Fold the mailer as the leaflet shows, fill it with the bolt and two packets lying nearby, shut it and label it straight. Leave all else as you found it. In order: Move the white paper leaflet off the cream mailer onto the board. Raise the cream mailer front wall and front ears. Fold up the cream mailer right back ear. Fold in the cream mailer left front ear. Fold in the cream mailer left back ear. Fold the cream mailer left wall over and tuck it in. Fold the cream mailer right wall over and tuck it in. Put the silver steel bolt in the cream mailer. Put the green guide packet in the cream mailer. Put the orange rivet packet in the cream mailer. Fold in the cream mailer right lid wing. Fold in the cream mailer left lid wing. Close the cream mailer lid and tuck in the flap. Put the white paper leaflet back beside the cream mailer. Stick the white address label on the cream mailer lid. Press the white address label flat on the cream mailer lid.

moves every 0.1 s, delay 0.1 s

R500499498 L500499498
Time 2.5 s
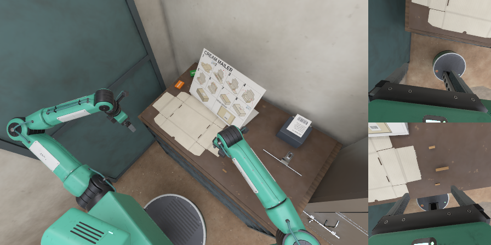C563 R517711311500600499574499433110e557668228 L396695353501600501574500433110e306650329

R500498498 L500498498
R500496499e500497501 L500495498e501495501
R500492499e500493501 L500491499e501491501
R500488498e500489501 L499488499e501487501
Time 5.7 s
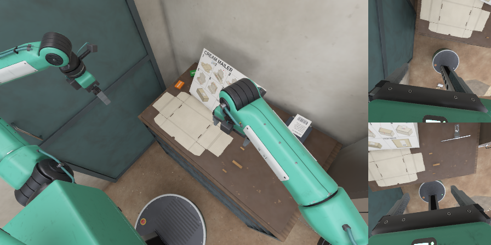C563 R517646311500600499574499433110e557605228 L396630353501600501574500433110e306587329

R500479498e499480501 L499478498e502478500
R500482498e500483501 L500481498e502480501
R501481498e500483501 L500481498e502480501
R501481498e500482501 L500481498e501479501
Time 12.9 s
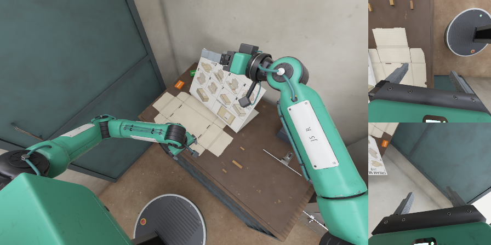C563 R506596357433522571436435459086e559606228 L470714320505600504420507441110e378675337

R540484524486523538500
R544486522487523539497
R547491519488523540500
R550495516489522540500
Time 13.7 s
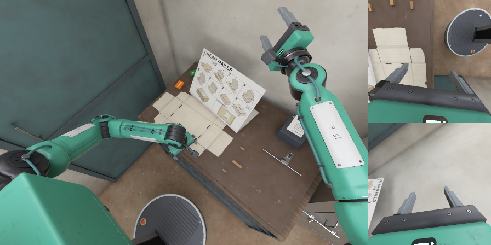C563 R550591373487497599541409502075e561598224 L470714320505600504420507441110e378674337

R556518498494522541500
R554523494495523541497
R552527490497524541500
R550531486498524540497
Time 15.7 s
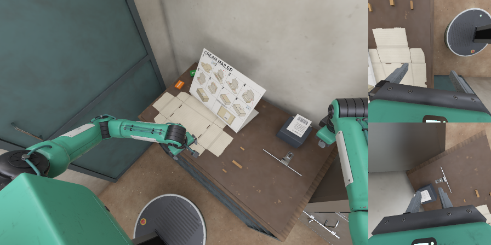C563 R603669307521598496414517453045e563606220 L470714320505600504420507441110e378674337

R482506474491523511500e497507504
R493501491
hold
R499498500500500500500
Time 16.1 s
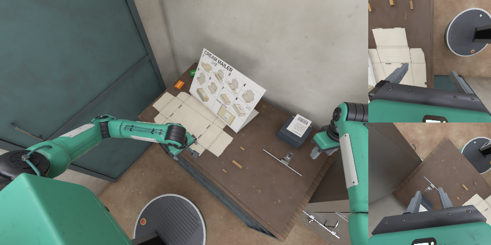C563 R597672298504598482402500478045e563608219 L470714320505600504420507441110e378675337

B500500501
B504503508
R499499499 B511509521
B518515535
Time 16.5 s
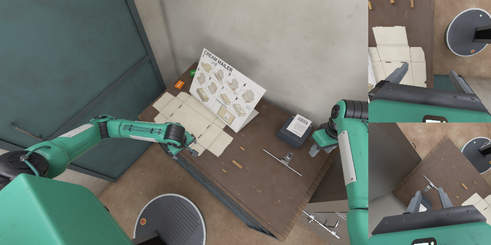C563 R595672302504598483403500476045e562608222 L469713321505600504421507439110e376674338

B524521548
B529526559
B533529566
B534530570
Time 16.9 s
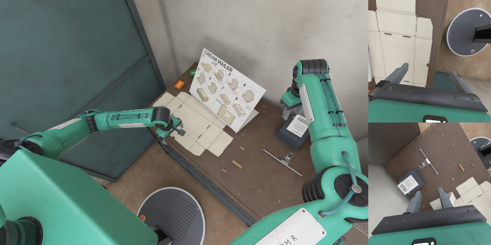C563 R579672347506598483408499461045e559608257 L451714346504600505431506427110e359674345

B533530570
B532529567
B529526560
B525522551
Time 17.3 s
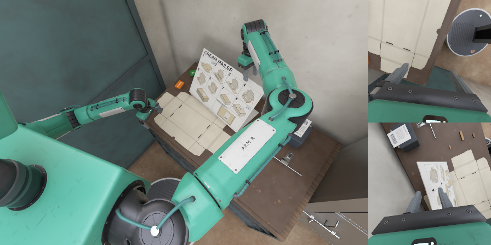C563 R546672398510598485418500443045e547608307 L421714370504600505448507415110e332674351

B519516539
B512510525
hold
hold
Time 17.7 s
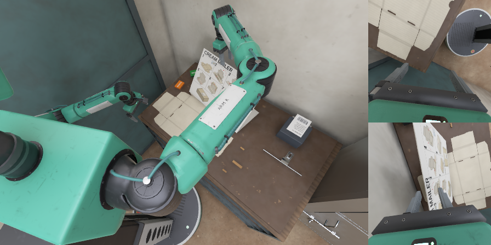C563 R526672421512598486424500435045e535608334 L404714381503600506457506410110e315674352

hold
hold
hold
hold
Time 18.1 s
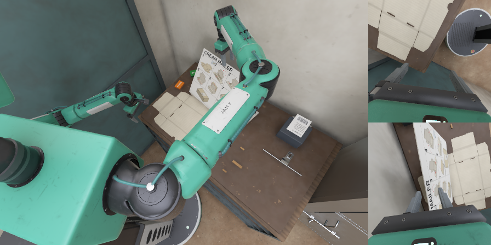C563 R528672419511598486424500435045e534608334 L406713379503600506457507410110e315674351

hold
L500498498501501500500
hold
L500499498500500500500
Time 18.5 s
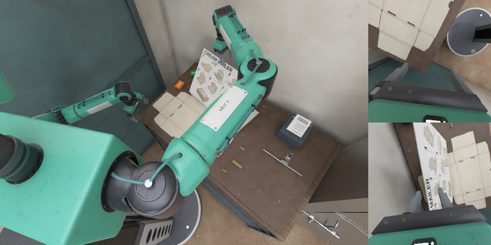C563 R527672420512598486424500435045e534608334 L406714380503600506456507410110e315674352

R500502498 L499499499500500500500
R501514496 L499499500
R504527494
R507533492500501500500
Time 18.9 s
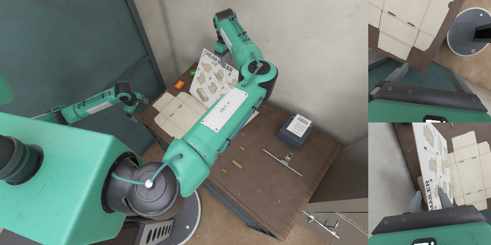C563 R528677419512598486424500435045e535609334 L406713380503600506456507410110e315674352

R507532491500501500489
R502519493
R496503494500500500479
R490492491496500504500
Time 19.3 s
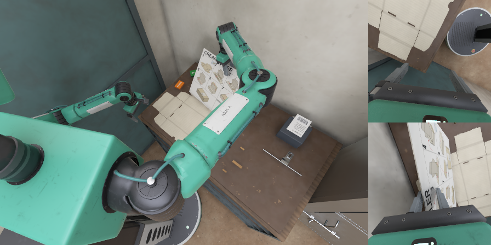C563 R530688416511598486424500436026e535616332 L406713380503600506456507410110e315674352

R485488487492500509490 L499500499
R484487486491500511491e494498505
R484488486491500510492
R485489486491500510500
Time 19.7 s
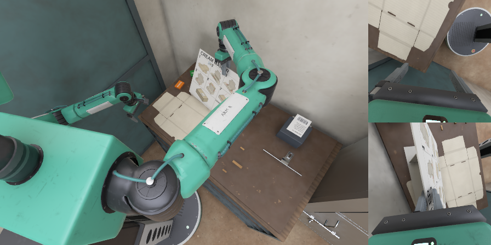C563 R524683411499597475425482436013e535615332 L406714380503600506456507410110e316674352

R486492487492500509495
R492495492496501505492
hold
hold
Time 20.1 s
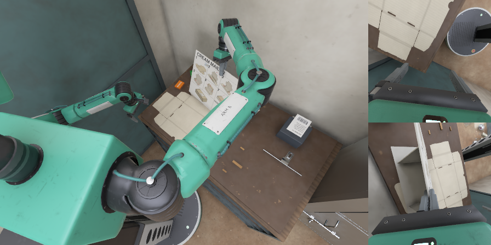C563 R520681408488593467427469439003e535616333 L406714380503600506456507410110e316674352

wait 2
R502482493500500500500
R505468485499501501500
R510474469499503502500
R515490454498504503500e534497465
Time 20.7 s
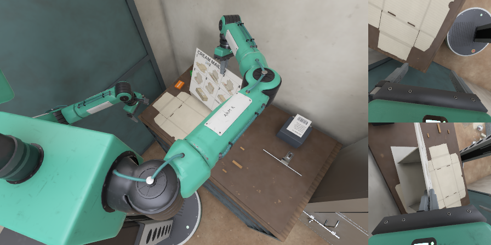C563 R521674405487593466427468440003e538613330 L406714380503600506456507410110e316674352

R518499447497505503500e534500460
R518500447497505503500e531501458
R517500448497505504500e528501456
R517500448497505504500e525500455
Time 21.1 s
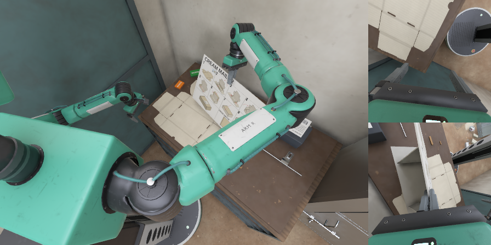C563 R528673384481592465425463446003e554613311 L406714379503600506456507410110e315674352

R519500448497504503500
R520500448498504502500
R521501449498504502500
R522501450498504502500
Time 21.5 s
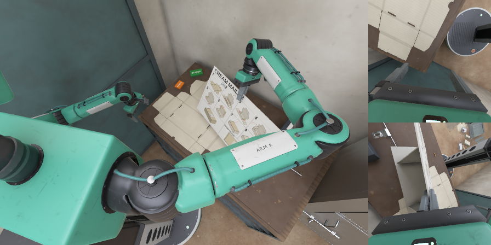C563 R536674361474589463423458452003e564612288 L406714380503600506456507410110e315674352

R523501451498504502500
R524500452498504502500
R525500453498504502500
R525501453499504501500
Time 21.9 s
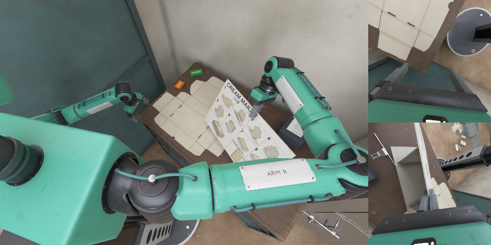C563 R545675342470588463422455457003e568610266 L406714380503600506456507410110e316674352

R525501452499503501500
R525501452499503501500
R524500452499504501500
R522500451498504502500
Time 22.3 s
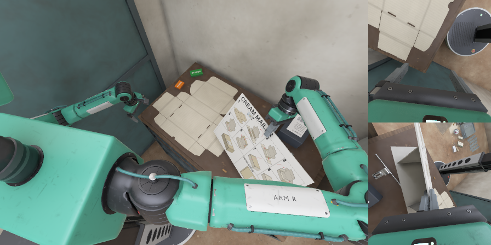C563 R556676320466587464420453462003e568605246 L406714380503600506456507410110e315674352

R520499451
R519499450499502501500e492490464
R517499449499503501500e490491463
R515499448
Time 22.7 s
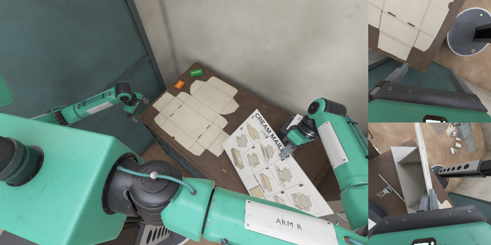C563 R567677296462586465419451466003e564600229 L406714380503600506456507410110e315674352

R514499448499502500500
R513499447499502500500
R513498448499502501500
R512500451e486491475
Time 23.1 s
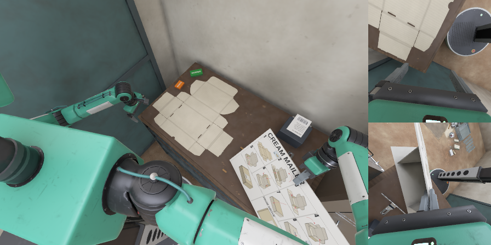C563 R573678273461586466419451469003e557594213 L406714380503600506456507410110e315674352

R508508465e492497486
R504514482e499501498
R501517494
R499517499500501500540
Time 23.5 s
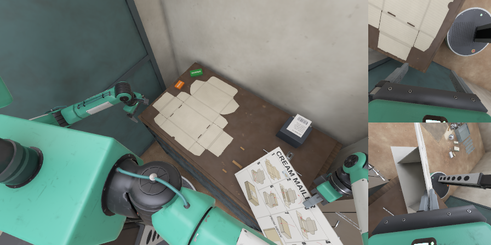C563 R577682257460585466418450470003e553592206 L406713379503600507456507410110e316674352

R498510500500501500540
R498501499500500501540
R498498498500499501530
R498499499500500500500
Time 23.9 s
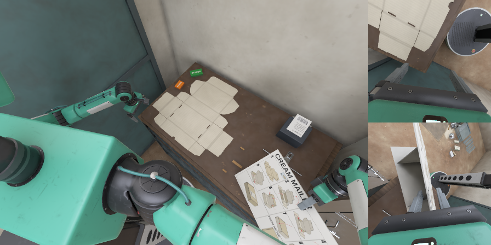C563 R578687257460585467418450471044e554592208 L406714380503600506456507410110e316674352

hold
hold
hold
hold
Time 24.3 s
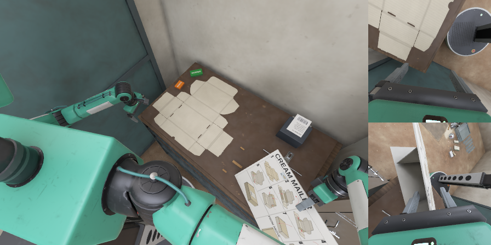C563 R577687257460585467418450471056e554592208 L406714380503600506456507410110e316674352

hold
hold
R498498499
R497497499
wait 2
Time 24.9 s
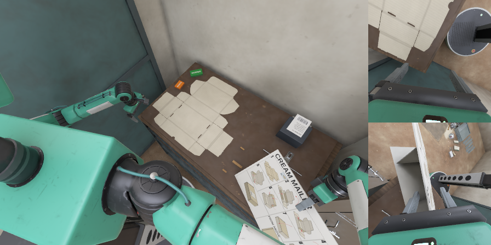C563 R577687257460585467418450471056e554592208 L406714380503600506456507410110e316674352

hold
R501476501
R500456505500498500500
R488461515503490502500
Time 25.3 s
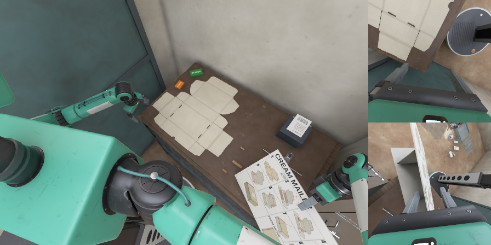C563 R578680258460585467419450471056e553592207 L406714380503600506456507410110e316674352

R474477528507481504500e502506502
R467488537509476505500
R464493540510474506503
R463495540510473506500
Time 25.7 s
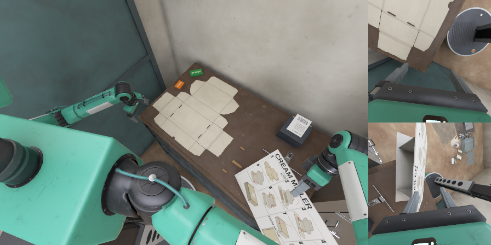C563 R567671271466587465434451443056e553592207 L406714380503600506456507410110e316674352

R462496540510473506500
R462496540511473506500
R462497540511472506500
R462499540510472506500
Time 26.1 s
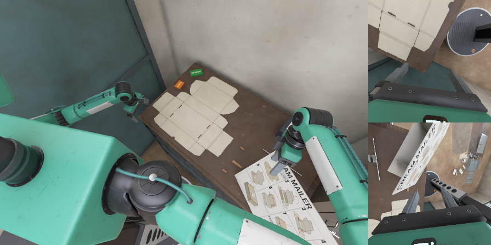C563 R551669290473590466469459414059e559596216 L406714380503600506456507410110e316674352

R462500540509472506500
R462502540510471505500
R461504540510471505500
R461504540510471505500
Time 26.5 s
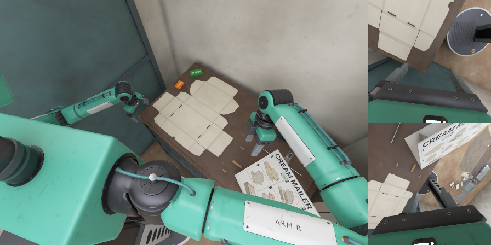C563 R535670309481593470513472405059e565601233 L406714380503600506456507410110e316674352

R462504540510471504503e506513551
R462505540510470504500e503510553
R461505540510470504500
R460505540510470505500
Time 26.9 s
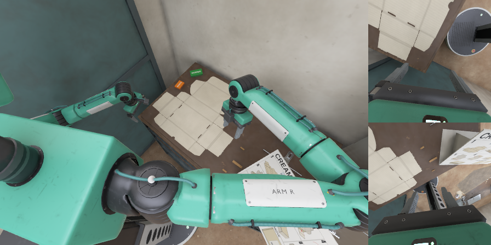C563 R519672327488597477556487418062e568607255 L406714380503600507456507410110e316674352

R461505540510470505500
R461505540510471504500
R460505540509471504500
R460504541510470504500e484509550
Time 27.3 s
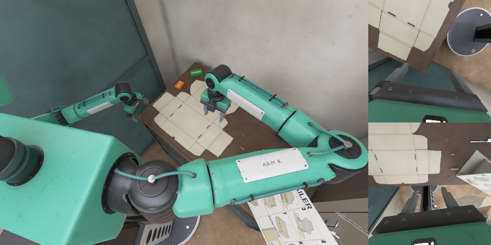C563 R502675346491599487587502452062e566612278 L406714380503600507456507410110e316674352

R460504541510470504500e482506548
R460505540510471504500
R460505540510471505500
R460507539510471504500
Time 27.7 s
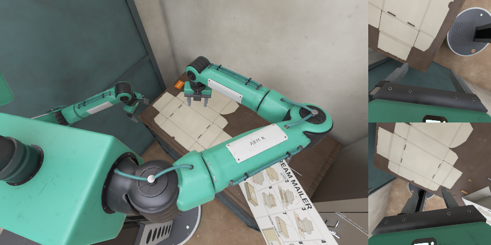C563 R485678365489599497599511496062e559616299 L406714380503600506456507410110e316674352

R461509539509472504503
R462513538509474503500
R463517537509475503500
R465521536508477503500e471512530
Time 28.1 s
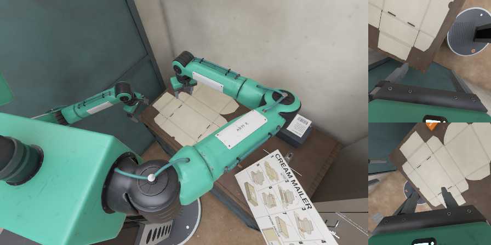C563 R468683383484599505591513540062e548621316 L406714380503600506456507410110e316674352

R467523535508479502500
R467524534508480502500
R468526532507480502500
R469527533507480501500
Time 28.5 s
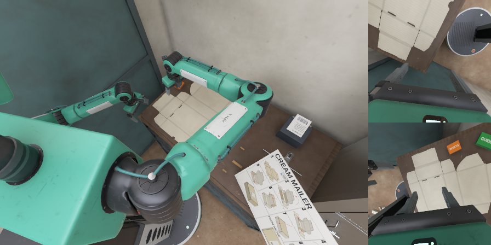C563 R453693400478597510572509568065e535627329 L406714380503600506456507410110e316674352

R469527533507481501500
R469527532507481502500
R471525530507483502500e462512517
R483515518505490501500e475507511
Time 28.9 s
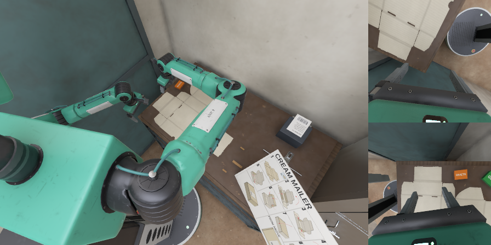C563 R440705415473596512548503588065e519635339 L406714380503600506456507410110e316674352

hold
R502499499
hold
R502499499500500500500 B500500499
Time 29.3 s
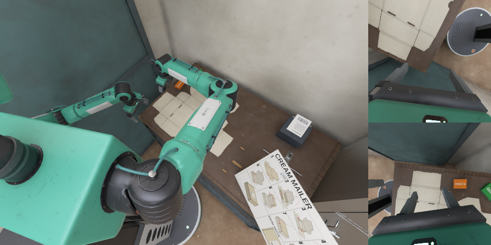C563 R437707418472595513543500590065e513636342 L406714380503600506456507410110e316674352

R501500499 B496497490
B489492474
B482487457
B477484445
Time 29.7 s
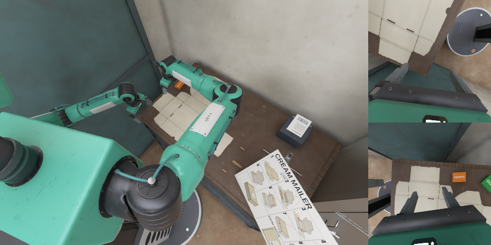C563 R446708414473595514548500588065e517636335 L413714377504600506452507413110e320674352

B475482440
B475482441
B479484449
B485489462
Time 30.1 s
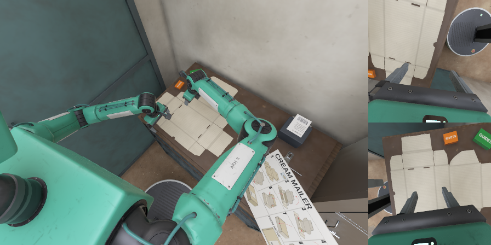C563 R479707389476595520563500578065e534636301 L440713359504600506437507423110e342674353

B492495480
hold
hold
hold
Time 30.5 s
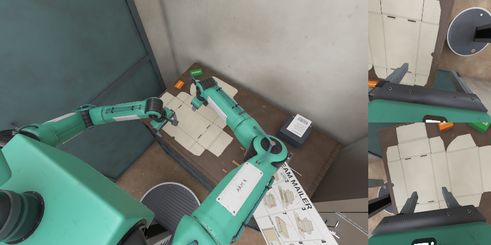C563 R486708382477595521567500575065e538637287 L445714354505600505433507426110e351674353

hold
hold
hold
hold
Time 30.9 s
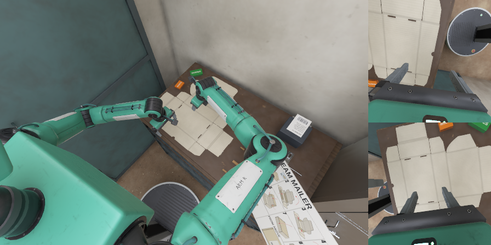C563 R486708382477595521567500575065e538636287 L445713354505600505433507426110e351674353

hold
hold
hold
R500501498 L500501498
